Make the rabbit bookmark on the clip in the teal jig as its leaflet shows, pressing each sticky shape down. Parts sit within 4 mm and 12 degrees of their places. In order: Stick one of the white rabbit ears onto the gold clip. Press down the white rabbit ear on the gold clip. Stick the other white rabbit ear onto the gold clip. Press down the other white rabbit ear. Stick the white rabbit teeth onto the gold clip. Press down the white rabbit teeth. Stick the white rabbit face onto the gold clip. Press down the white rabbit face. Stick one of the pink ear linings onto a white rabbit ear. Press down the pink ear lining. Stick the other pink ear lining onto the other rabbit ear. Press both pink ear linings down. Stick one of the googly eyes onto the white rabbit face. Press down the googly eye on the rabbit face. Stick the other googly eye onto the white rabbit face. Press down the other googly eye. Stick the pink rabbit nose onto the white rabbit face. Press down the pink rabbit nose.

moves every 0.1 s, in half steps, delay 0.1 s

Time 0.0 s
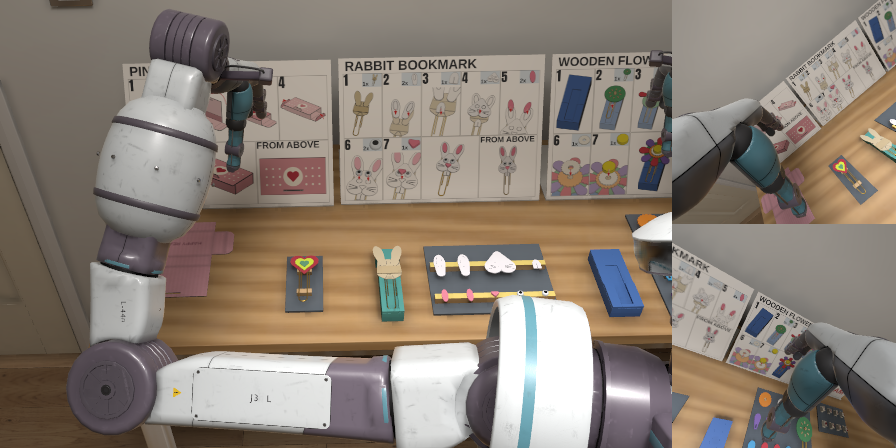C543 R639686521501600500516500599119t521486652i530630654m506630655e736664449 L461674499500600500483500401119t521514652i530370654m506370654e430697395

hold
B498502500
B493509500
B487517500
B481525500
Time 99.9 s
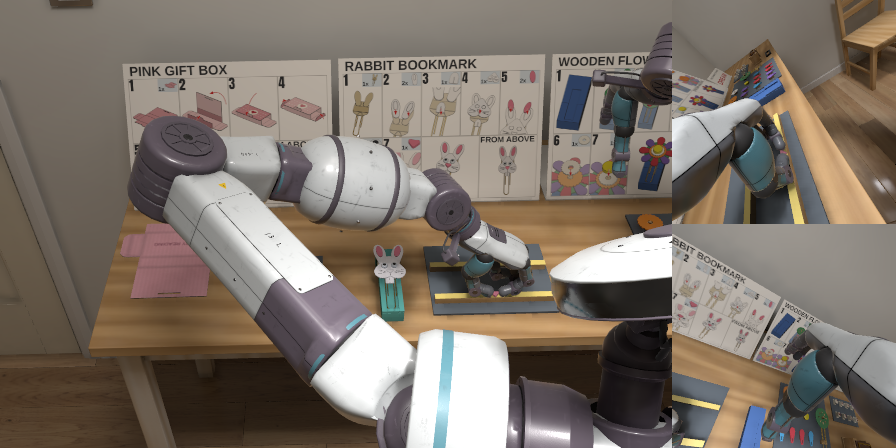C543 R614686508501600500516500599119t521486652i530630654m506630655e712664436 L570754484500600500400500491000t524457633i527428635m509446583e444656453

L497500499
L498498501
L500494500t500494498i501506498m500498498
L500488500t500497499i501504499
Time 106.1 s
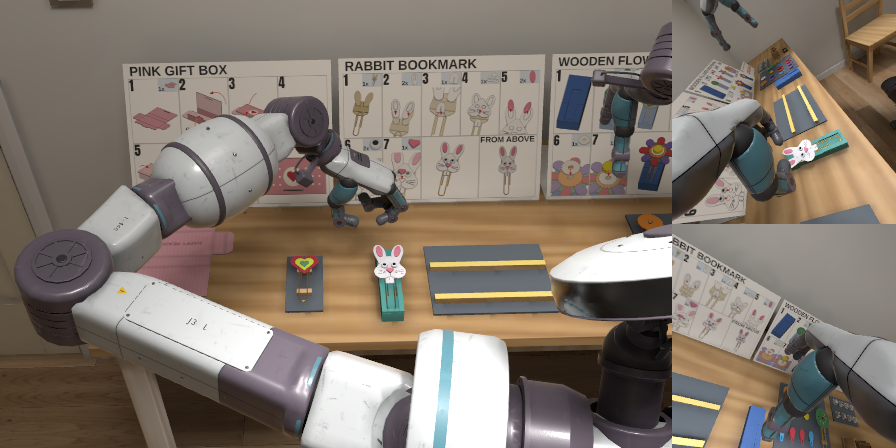C543 R614686508501600500516500599119t521486652i530630654m506630655e712664436 L510724501500600501401500486018t524469633i525415635m509446592e414672413

Lt497511511i498493508
Lt497510515i497490514
Lt497505510
Lt499501504
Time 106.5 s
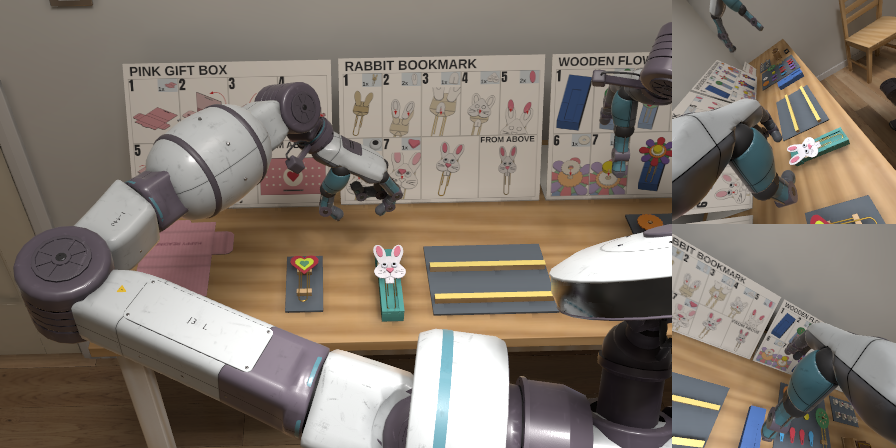C543 R614686508501600500516500599119t521486652i530630654m506630655e712664436 L508721502500600500401500486038t521483644i522402645m509446592e414671413

Lt499502502
Lt499501501
Lt501500500
Lt501500500
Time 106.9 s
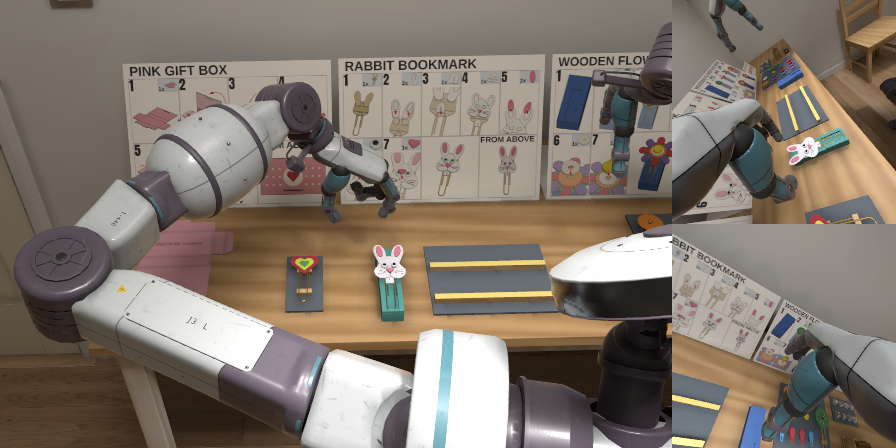C543 R614686508501600500516500599119t521486652i530630654m506630655e712664436 L508721502500600500401500486043t520486650i521398651m509446592e414671413

hold
Lt500501500
Lt499500500
hold
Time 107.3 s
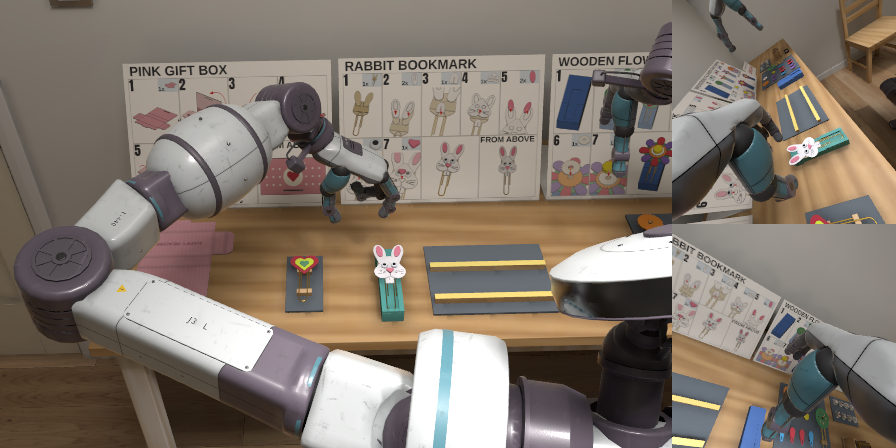C543 R614686508501600500516500599119t521486652i530630654m506630655e712664436 L508721502500600500401500486043t521485650i521398651m509446592e414671413

hold
Lt501501500
hold
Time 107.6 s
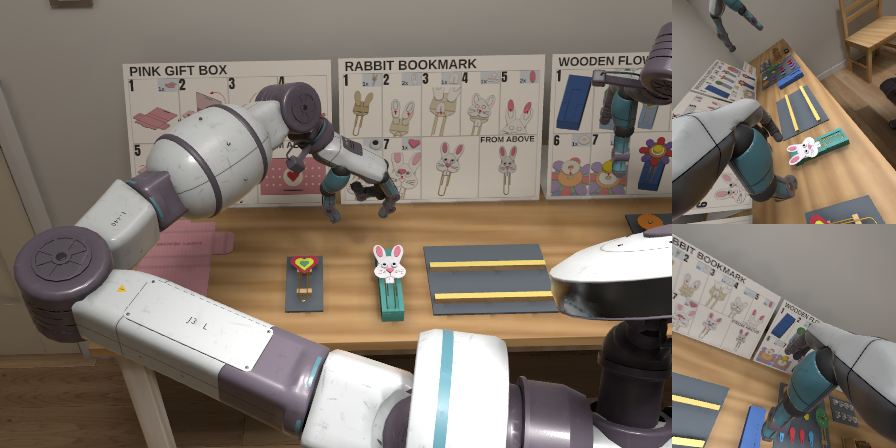C543 R614686508501600500516500599119t521486652i530630654m506630655e712664436 L508721502500600500401500486043t520485650i521398651m509446592e414671413

hold
Lt499500500
Lt499500500
hold
Lt501500500
done
